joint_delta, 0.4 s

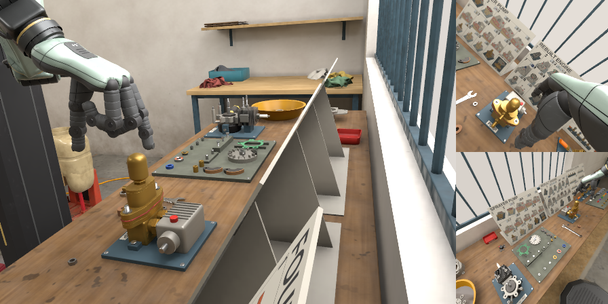R joints 50 34 83 31 -95 -51, 573 -401 205, 0 0 -100, 99 17 0, 68, tips 19 -2 150, 25 115 152, 7 55 112, -13 48 79. Torso joints 740. Base. Camera 936 -872 363, -32 89 -32, 95 31 -7

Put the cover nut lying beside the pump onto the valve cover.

R500500500500500500514t501490497i496510497m501498479r500500500 B500500500
